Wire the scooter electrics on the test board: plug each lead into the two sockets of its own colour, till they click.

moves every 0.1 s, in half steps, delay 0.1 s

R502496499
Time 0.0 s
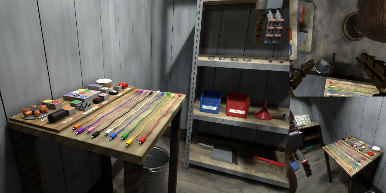C518 R618511451500600499481499402132e640376373

B502499499
R502498496 B508495495
R500498497 B517490489
B525485484
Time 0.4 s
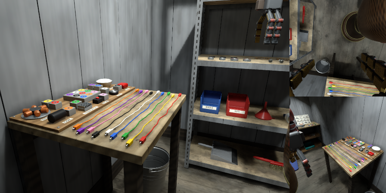C518 R618511453500600499480499402132e638376375

B532480479
B538476476
B543474473
B546472471
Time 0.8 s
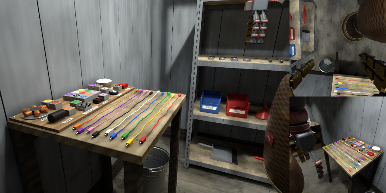C518 R611511467500600499473499404132e626376388

B547471470
B546471471
B543473473
B539476475
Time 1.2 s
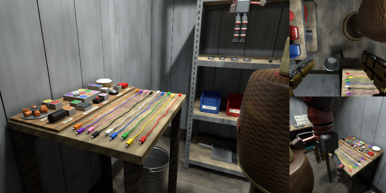C518 R604511484500600499466499406132e616376401

B534480478
B527484482
B520488488
B511493494
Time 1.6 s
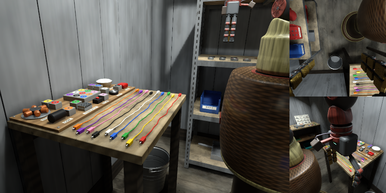C518 R601511497500600499461499408132e607376414

hold
hold
hold
hold
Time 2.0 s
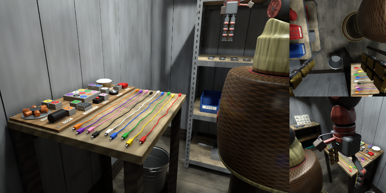C518 R601511498500600499460499408132e605376417

hold
hold
hold
hold
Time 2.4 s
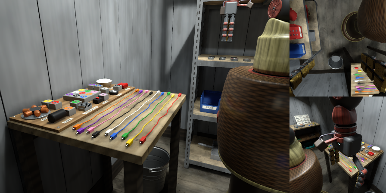C518 R600511499500600499460499408132e605376418

hold
R500502497
R500514497e500516503
R502526499e500532500
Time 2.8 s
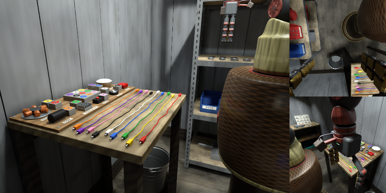C518 R600512498500600499460499408132e605376418

R500538497e499544498
R500544497e500546503
R502552496e499546508
R503548498e501544507
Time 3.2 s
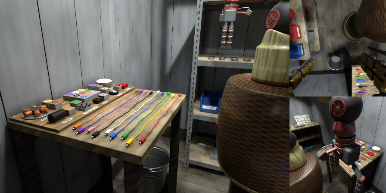C518 R600521498500600499460499408132e605384418

R500542497e500544503
R500540497e500544500
R500540497e500544500
R502538496e500544500
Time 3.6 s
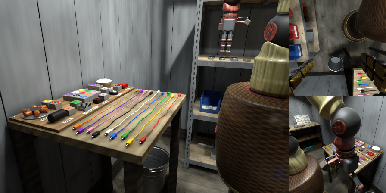C518 R600531498500600499460499408132e605393419

R500538497e500542500
R500538497e500542500
R500540497e500542503
R503536498e500542500
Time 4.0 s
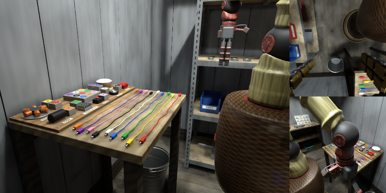C518 R600539498500600499460499408132e605402419

R503536498e500542500
R500540497e500542500
R500540497e498542501
R500538497e500542500
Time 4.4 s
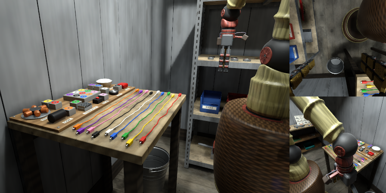C518 R600548498500600499460499408132e605411419

R502536499e500542500
R500538497e500542500
R500534497e499542498
R500526497e499538493
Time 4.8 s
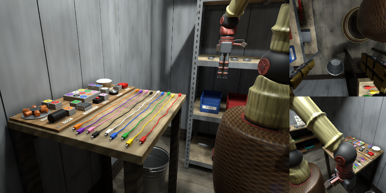C518 R600556498500600499460499408132e605419419

R502512499e501526494
hold
hold
hold
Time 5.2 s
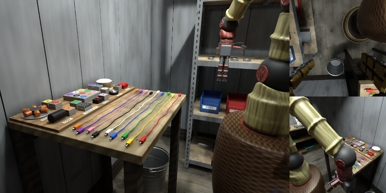C518 R600559498500600499460499408132e605425417

R500500497
hold
R493498498500496497460
R479498499501490494460
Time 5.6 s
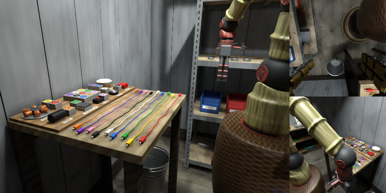C518 R600559498500600499460499408132e605425418

R454496500501482489460
R429496500502474486500
R410496502502468483500
R404498501502466483460
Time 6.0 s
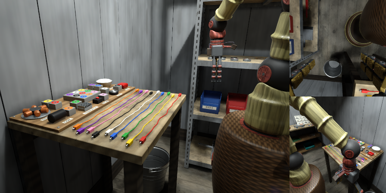C518 R589559499510600501474503403128e602425419

R406498503502466483460
R407496501502466483460
R406496500502466483460
R406498500503466485460
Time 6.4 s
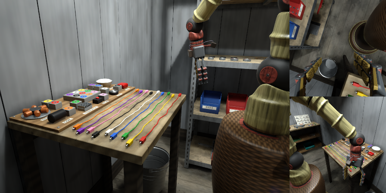C518 R570559500523597506500506400094e595426423

R406498500503466485460
R406498500502468483460
R406498500502468483460
R407498501502466483463
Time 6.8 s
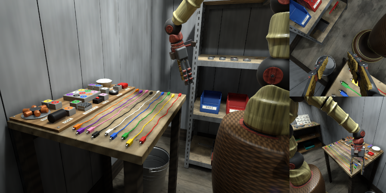C518 R550559500533593514524506403057e583429428

R407498501502466483500
R407498501502466483500
R406498500502466483500
R406498500504466482500
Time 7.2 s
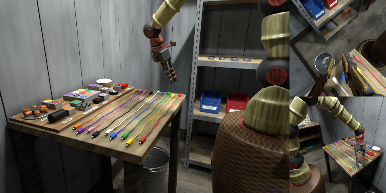C518 R530559501540588524547503412025e570434431

R409498500504466482500
R409498500502466483500
R409500500502466483500
R409504500504466482500
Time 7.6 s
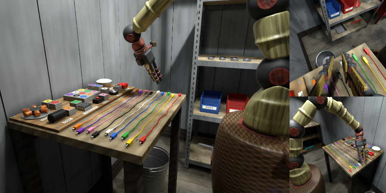C518 R511559502545582536567496426025e555440432

R410514502504466482500
R413522502502466483500
R422526500502466483500
R436524499504466482500
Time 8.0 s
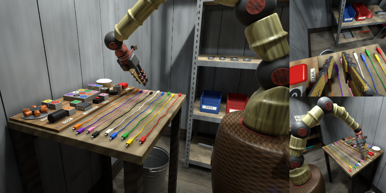C518 R492563502545575548582487444025e541449432

R453520498503468485500
R472512499503474488500
R486504501502482493500
hold
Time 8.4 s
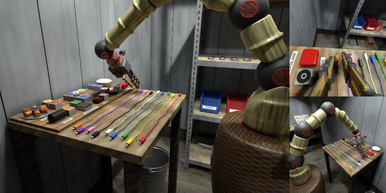C518 R482567502543569558589478461025e533456430

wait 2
R503498500
hold
R506496501
hold
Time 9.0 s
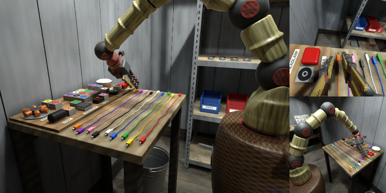C518 R482567502542569559590478463025e532456430

hold
hold
R509504505500502500492
R516512511
R515518509
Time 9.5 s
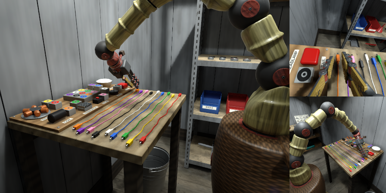C518 R483567502542569559590478462025e533456430

R508518504
R503516500
R503514500500500500492
hold
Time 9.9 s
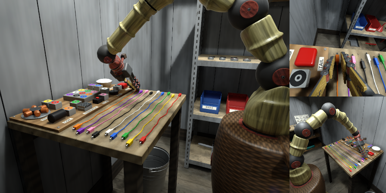C518 R484571503542569559590478462017e532458431

hold
R503500500500500500486
hold
hold
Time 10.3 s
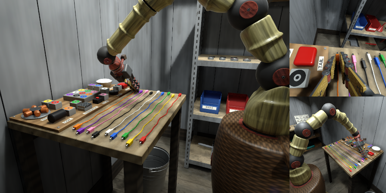C518 R484572503543569559589477462013e531458431

hold
hold
hold
hold
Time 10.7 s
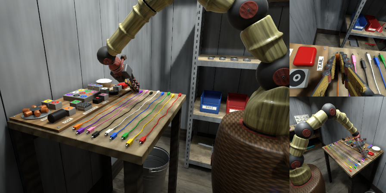C518 R485572503543568559589477461011e531459431

hold
R500490500493504508500
R497476500488508514500
R495450496484514522500
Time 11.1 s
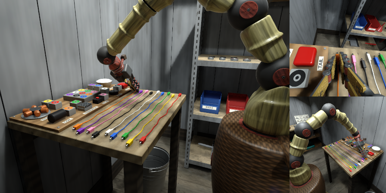C518 R484572503543570558589478461011e532458431

R490428490482518526500
R479420483479518529500
R473428478478518527500
R466436476478518527500
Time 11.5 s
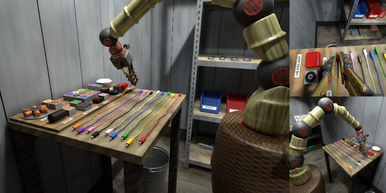C518 R482560501535583544588488453011e540449432

R463440473478520527500
R464440470479520529500
R465442469478518530500
R461444467478518530500
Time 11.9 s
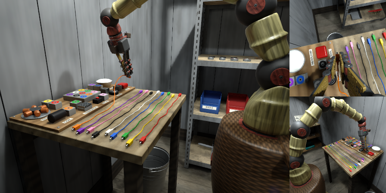C518 R473546495520595526581499441011e548443431

R460448465478518527500
R456456463478518527500
R454464460478518527500
R451476457478520530500
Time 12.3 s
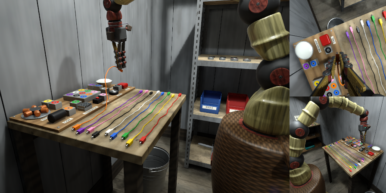C518 R465538488505599511574504432011e551440431

R447482455478520530500
R447488455478518530500
R446492453479518529500
R448496452479518529500
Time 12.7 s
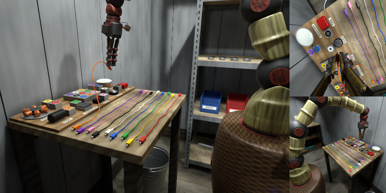C518 R454534480486599497562507422011e553439431

R448496452478518530500
R448502452478518530500
R452514454477520528500
R459536461477518528500
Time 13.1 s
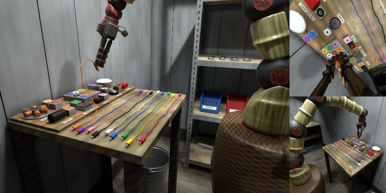C518 R443534470465593486550506414011e555438430

R471558472479518529500
R485576484479518529500
R497580492479520529500
R503570498483516524500
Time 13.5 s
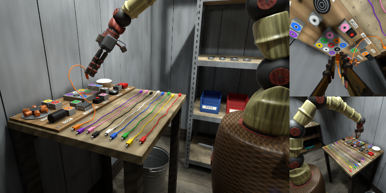C518 R435544463446581479538501407011e555440431

R506558498486512518500
R504536499493506511500
R504522499
R503508498
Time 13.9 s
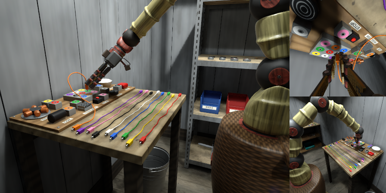C518 R435556463433571477529496405011e554445434

hold
hold
hold
R503502500
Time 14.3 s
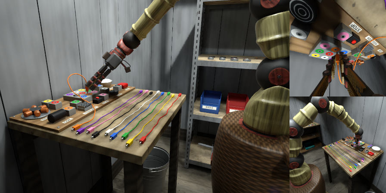C518 R436558463433571477529497404011e553445434

R503508500
R505506504
R508500507
R509496508
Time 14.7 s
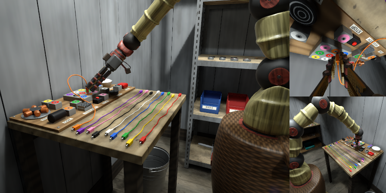C518 R436559463433571477529497404011e553446434

R508498504
R505498504
R504500502
R503502500
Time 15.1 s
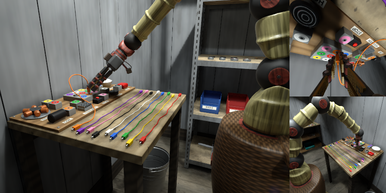C518 R437559464433571477530497405011e554446435

R502508499
R503514500
R503520500
R502528499
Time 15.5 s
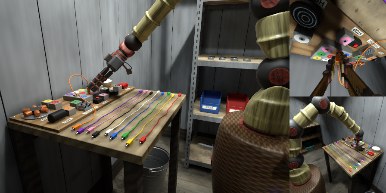C518 R437560465433570477530497405011e553447435

R502532499
R502538499
R500542497
R502536496501502494500
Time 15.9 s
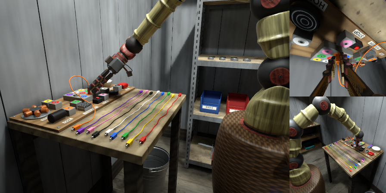C518 R437562465431569476530497405011e552449436

hold
hold
R500540497
R500544497
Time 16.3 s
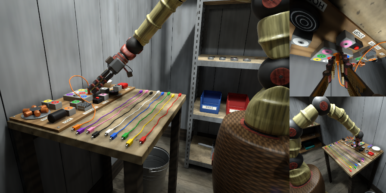C518 R437562465430568477529497404011e552449436

R500546497
hold
hold
R500520497
R500500497
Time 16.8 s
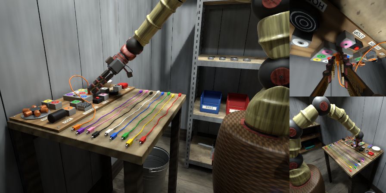C518 R437562465430568476529497404011e552449437

R502496496
hold
R503496498
hold
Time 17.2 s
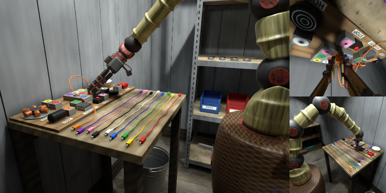C518 R437562465433571477529497404011e553448435

R503496498500500500511
hold
hold
hold
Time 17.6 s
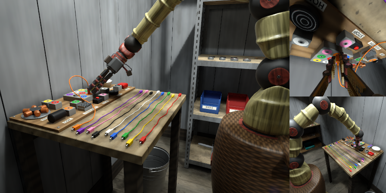C518 R437562465433571477529497404011e553447435

hold
hold
R501496502
R504488502
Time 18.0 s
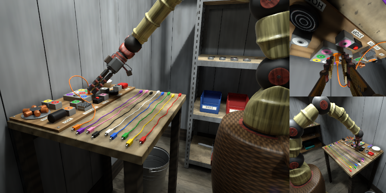C518 R437562464433571477529497404022e553447435

R507478502500500500503
R508464501
R506452501
R500446500
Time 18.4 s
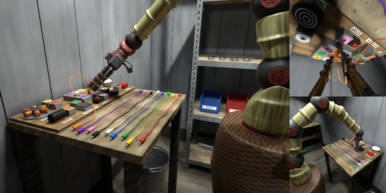C518 R438556465433571477529497404022e556444434

R493446498
R487448493495506496500
R483448491488512491500
R486448488481518489500
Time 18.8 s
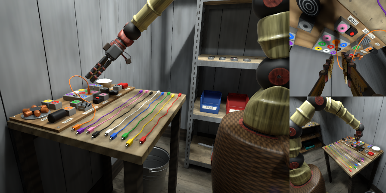C518 R436547464434571478526494404025e557442432

R493448485477522487500
R503454475475526484500
R508464461475526484500
R509480453475526484500
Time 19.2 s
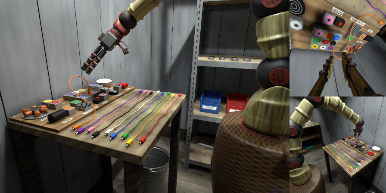C518 R435538460438575477509477403025e558438429

R509490450475524484500
R508498448474524482500
R508498448475526484500
R509498447475526484500
